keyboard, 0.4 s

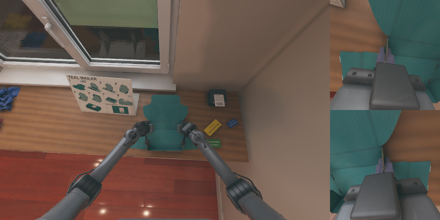R 120 944 235, -6 95 30, 100 6 2, 7. L -114 942 239, 7 95 30, 100 -6 -4, 7. Base. Head 0 69. Camera 1721, 0 93 36, 100 0 0

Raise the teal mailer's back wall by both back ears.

R> r2 s7 i10 z23 L> d1 r1 s7 i10 x7
